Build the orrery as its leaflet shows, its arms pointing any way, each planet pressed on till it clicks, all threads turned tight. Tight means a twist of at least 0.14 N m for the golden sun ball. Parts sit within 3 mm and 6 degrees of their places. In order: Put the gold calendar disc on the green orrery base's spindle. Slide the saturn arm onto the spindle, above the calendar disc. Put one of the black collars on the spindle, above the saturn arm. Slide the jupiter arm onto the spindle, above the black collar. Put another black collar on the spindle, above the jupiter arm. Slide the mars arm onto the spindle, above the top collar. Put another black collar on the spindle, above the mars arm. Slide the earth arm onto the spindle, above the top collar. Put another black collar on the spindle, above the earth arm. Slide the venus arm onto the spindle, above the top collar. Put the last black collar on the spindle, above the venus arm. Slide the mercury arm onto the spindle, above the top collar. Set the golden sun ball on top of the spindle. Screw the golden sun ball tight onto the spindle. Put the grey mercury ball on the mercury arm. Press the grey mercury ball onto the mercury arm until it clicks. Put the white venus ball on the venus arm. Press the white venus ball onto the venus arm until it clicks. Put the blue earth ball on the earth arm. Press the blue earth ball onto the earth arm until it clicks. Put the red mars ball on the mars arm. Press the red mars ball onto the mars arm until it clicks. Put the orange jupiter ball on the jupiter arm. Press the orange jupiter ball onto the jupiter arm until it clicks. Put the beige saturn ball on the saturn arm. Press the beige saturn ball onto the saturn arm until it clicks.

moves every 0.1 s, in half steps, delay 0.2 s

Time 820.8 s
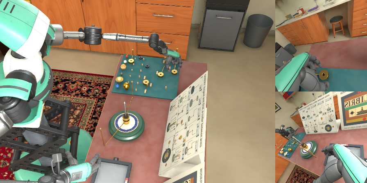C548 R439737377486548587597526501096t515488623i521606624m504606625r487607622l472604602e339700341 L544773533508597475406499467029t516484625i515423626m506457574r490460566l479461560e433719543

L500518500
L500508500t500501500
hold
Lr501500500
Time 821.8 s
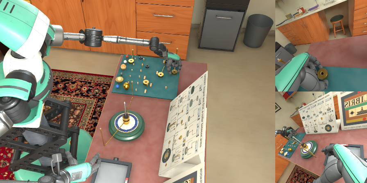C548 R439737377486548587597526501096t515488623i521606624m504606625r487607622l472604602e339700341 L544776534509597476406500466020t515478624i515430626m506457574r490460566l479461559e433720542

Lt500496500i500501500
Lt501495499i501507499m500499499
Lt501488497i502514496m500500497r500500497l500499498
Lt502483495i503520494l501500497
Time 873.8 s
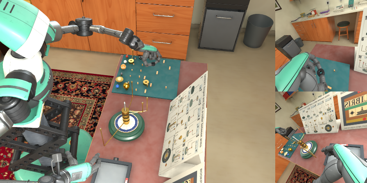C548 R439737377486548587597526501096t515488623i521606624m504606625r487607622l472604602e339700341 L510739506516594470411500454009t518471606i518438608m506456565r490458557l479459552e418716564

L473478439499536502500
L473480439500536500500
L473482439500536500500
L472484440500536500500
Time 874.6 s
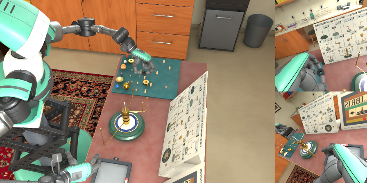C548 R439737377486548587597526501096t515488623i521606624m504606625r487607622l472604602e338700341 L498731479498594466400500506009t518471606i518438608m506456567r490458560l478460554e424715559

L471492437498536499500
L471496437499536502500
L473494439500536500500
L473496439500536500500
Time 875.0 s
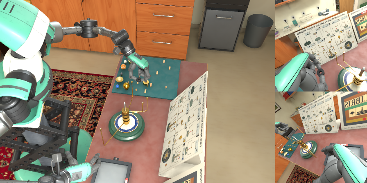C548 R439737377486548587597526501096t515488623i521606624m504606625r487607622l472604602e339699341 L492729465489594468405500533009t518471606i518438608m506456567r490458560l478460554e428715554

L473498439500534500500
L471502437500534500500
L469508438500532500500
L468516448500522500500
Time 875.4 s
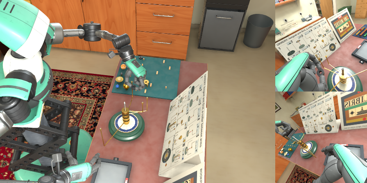C548 R439737377486548587597526501096t515488623i521606624m504606625r487607622l472604602e339699341 L486728452481594472417500556009t518471606i518438608m506456567r490458560l478460554e433715546

L474522463500510500500
L483516480
L494508495
hold
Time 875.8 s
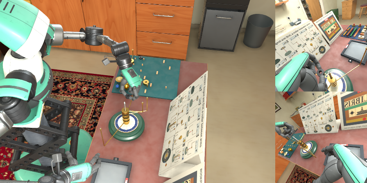C548 R439737377486548587597526501096t515488623i521606624m504606625r487607622l472604602e339699341 L480731444478594474424500565009t518471606i518438608m506456567r490458560l478460554e434717541

hold
L490502490
L484504479498500499500
L484508479e504496495
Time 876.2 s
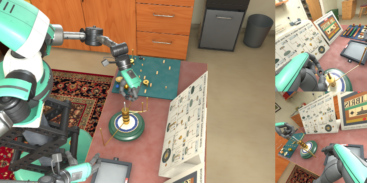C548 R439737377486548587597526501096t515488623i521606624m504606625r487607622l472604602e339699341 L479731443478594474423500564009t518471606i518438608m506456567r490458560l478460554e434717541

L489510488
L495510496
L498512499
L500510500
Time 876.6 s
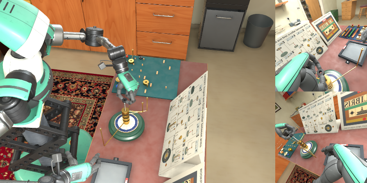C548 R439737377486548587597526501096t515488623i521606624m504606625r487607622l472604602e339699341 L477733440479594474424501564009t518471606i518438608m506456567r490458560l478460554e434718540

L500510500
hold
hold
hold
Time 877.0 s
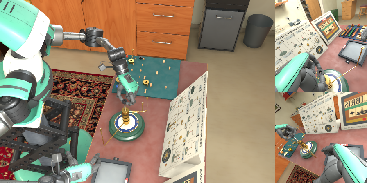C548 R439737377486548587597526501096t515488623i521606624m504606625r487607622l472604602e339699341 L477734440478594474424501564009t518471606i518438608m506456567r490458560l478460554e434718540

L500522500
L500544500
L499558502
L500556500
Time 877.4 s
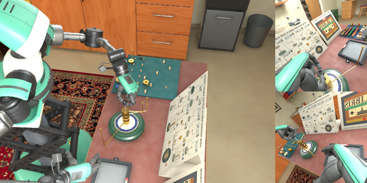C548 R439737377486548587597526501096t515488623i521606624m504606625r487607622l472604602e339699341 L477739440478594474424500564009t518471606i518438607m506456567r490458560l478460554e433720541

L500546500
L500530500i500502500m500500501r500500501
Li500501500r500500501
Lt500501500i500499500m500500499r500500499
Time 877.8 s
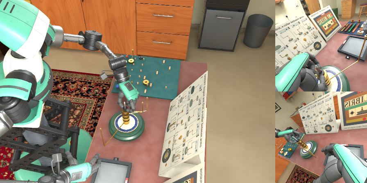C548 R439737377486548587597526501096t515488623i521606624m504606625r487607622l472604602e339699341 L477748440478594474424501565009t518471606i518438608m506456567r490458560l478460554e431724541

Lt500502500m500500499r500500499
Lt500503500i500498499
L500498500t500503501i500497500
L500494500t499504500i499496500
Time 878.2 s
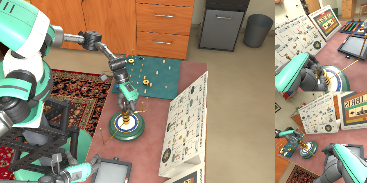C548 R439737377486548587597526501096t515488623i521606624m504606625r487607622l472604602e339699341 L477748440478594474424501564012t518473606i518436607m506456567r490458559l478460554e431725541

L500486500t499502500i499495500m500500503r500500502l500500502
L500480500m500501505l501501503
L500486500i500498500m500500506
Lm500500504r500500502l501501503
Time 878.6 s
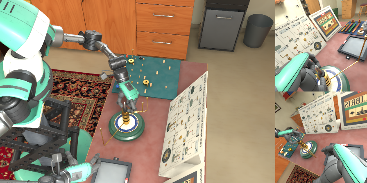C548 R439737377486548587597526501096t515488623i521606624m504606625r487607622l472604602e339699341 L477745440479594474424501564017t517476606i517431607m506456569r490458561l478460556e431723541

Lm500500503r500500502l500500502
Lr500500502
Lr500500502l500500501
Lt501502504i499496506r500501501
Lt501511514i498485515r500501501
Lt501524517i498472516r500501501
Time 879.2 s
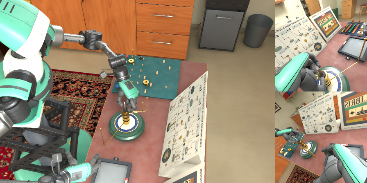C548 R439737377486548587597526501096t515488623i521606624m504606625r487607622l472604602e339699341 L477745440479594474424501564018t517476607i517430609m506457574r490459564l479461559e432723541

Lt498529513i499470509
Lt500526504r500500501
Lt498514499i501492499r500500501
Lt499506498
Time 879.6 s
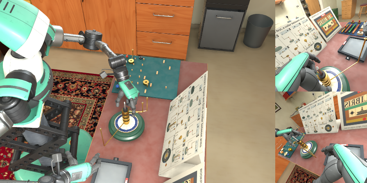C548 R439737377486548587597526501096t515488623i521606624m504606625r487607622l472604602e339699341 L477745440478594474424501564065t516506625i515396624m506457574r490460565l479461559e432723541

Li500499500
L499500502t499495501i500506501
L505484507t499488502i499513502
L511462515t500483501i500512501
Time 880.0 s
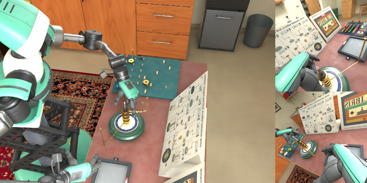C548 R439737377486548587597526501096t515488623i521606624m504606625r487607622l472604602e339699341 L477744440478594474424501564070t516511623i515396624m506457574r490460566l479461559e431723541

L516448521502500501500t500486500i500507499
L517442527t500490500
L515440538500498500500t500493500i500506499
L514442553t500493500i500511500
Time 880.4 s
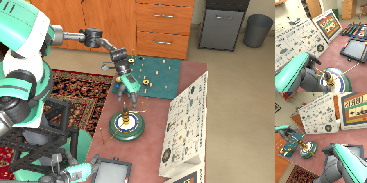C548 R439737377486548587597526501096t515488623i521606624m504606625r487607622l472604602e339699341 L480734444478594474423500564045t515493624i515410626m506457574r490460566l479461559e433718542

L508452569501496498500i500511500e490468541
L505464582504494498500t500496500i500505500
L499480595504492498500t500497500i500503500
L494494604504492498500t500499500i500503500
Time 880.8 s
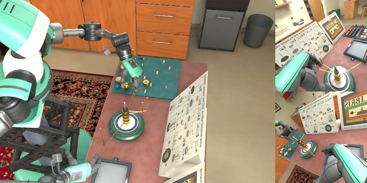C548 R439737377486548587597526501096t515488623i521606624m504606625r487607622l472604602e339699341 L482723458480595474421500562033t515487624i515421625m506457574r490460566l479461559e430713551

L492506607505492497500t500501500i500501500
L490514606505490497500t500499500i500502500
L491522605504490498500i500499500
L491528605506490499500
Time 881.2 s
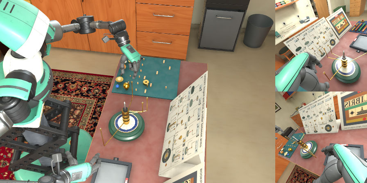C548 R439737377486548587597526501096t515488623i521606624m504606625r487607622l472604602e339699341 L481723481485596476417501556031t515486624i515423625m506457574r490460566l479461559e418713565

L491532602507492498500i500499500e426484555
L491536602505492497500e425478550
L491540602504492498500e423478543
L491544599506490499500e427474535
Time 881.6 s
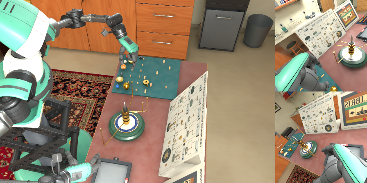C548 R439737377486548587597526501096t515488623i521606624m504606625r487607622l472604602e339700341 L479730503488597479414500550030t515484624i515422625m506457574r490460566l479461559e402710577

L492546597506490499500
L491552596504492498500
L492552595505492497500
L492554595505492497500
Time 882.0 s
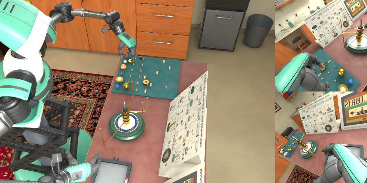C548 R439737377486548587597526501096t515488623i521606624m504606625r487607622l472604602e339700341 L477739524491598481410500544030t515484624i515422625m506457574r490460566l479461559e386704583

L493556593504492498500
L492560592506492499500
L493562587506492499500
L494562583504492498500
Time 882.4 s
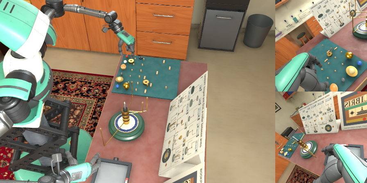C548 R439737377486548587597526501096t515488623i521606624m504606625r487607622l472604602e339700341 L475751544493599485408500539030t515484624i515422625m506457574r490460566l479461559e376697586

L502560561504494498500
L510554535
L511536512
hold
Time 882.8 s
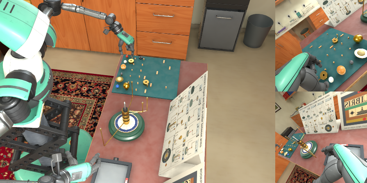C548 R439737377486548587597526501096t515488623i521606624m504606625r487607622l472604602e338700341 L475763557495599487406500535030t515484624i515422625m506457574r490460566l479461559e375698586

L500502500
hold
L500502500
L509514502500498500500
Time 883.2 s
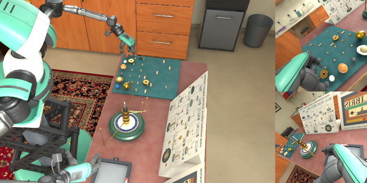C548 R439737377486548587597526501096t515488623i521606624m504606625r487607622l472604602e339700341 L476765558495599487406500535030t515484624i515422625m506457574r490460566l479461559e376699586

L519530502
L522540502
L519542502t500498500i500502500
L512538502t500497500i500503500
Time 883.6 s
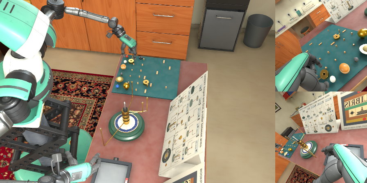C548 R439737377486548587597526501096t515488623i521606624m504606625r487607622l472604602e339700341 L479770558495599487406500535030t515484624i515422625m506457574r490460566l479461559e379703585

L504532501t500499500i500501500
L500520500t500498500i500503500
L500508500t500499500i500501500
hold
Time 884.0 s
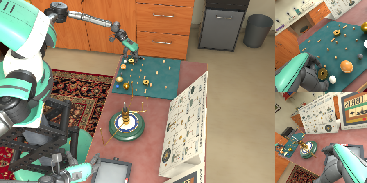C548 R439737377486548587597526501096t515488623i521606624m504606625r487607622l472604602e339700341 L481775559495599487406500534027t516483624i515424626m506457574r490460566l479461559e381707584

hold
L500502500t500496500i500505500
L500500500t500490500i500510500
Lt500488500i500512500
Lt500489500i500506500
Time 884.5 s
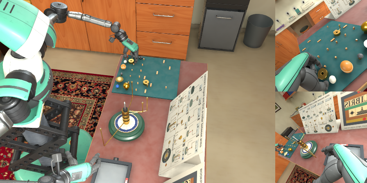C548 R439737377486548587597526501096t515488623i521606624m504606625r487607622l472604602e339700341 L480775559495599487406499534021t515479624i515429626m506457574r490460566l479461559e381707584

Lt500499499i500504499
Lt500493498i501510497m500500498r500500498l500499499
Lt501487496i502516495m500500497r500500497l501500497
Lt501484496i502516495m500500497
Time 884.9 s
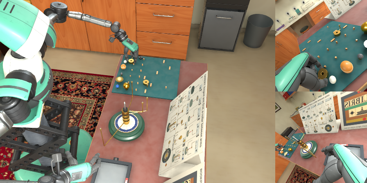C548 R439737377486548587597526501096t515488623i521606624m504606625r487607622l472604602e339700341 L480775559495599487406500534017t515476625i515433626m506456574r490460566l479461559e381707584

Lt501483495i502516495m500500497r500500497l501499497
L500498500t501483496m500500497r500500497l501500497
L500480500m500500497
L501460496t501484496m500500497r500500497l500500498
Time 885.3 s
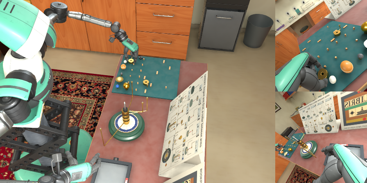C548 R439737377486548587597526501096t515488623i521606624m504606625r487607622l472604602e339700341 L481775559495599487406500534015t515475624i515434625m506456570r490460562l479460555e381707584

L501440477
L501426454500504500500m500500497r500499497l500499498
L503422437500506500500
L503428424500508500500m500500497
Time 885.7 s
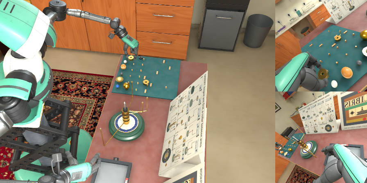C548 R439737377486548587597526501096t515488623i521606624m504606625r487607622l472604602e339700341 L481763554495599487406500535015t515475624i515434625m506456567r491460559l479460553e380703585

L504434417500508500500m500499498r499499498l500499499
L505436416500508500500e531506494
L503438414499508502500
L503440412499508502500
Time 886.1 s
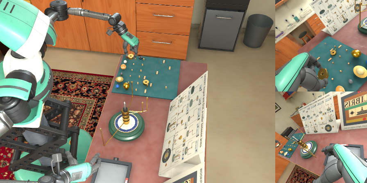C548 R439737377486548587597526501096t515488623i521606624m504606625r487607622l472604602e339700341 L482748537495599488409500541016t515475624i515434625m507455564r490458557l479459551e385704584

L503444409500508500500m500500499r500498499l500499500
L502448406500510500500
L502452406498510499500
L502456403498510499500
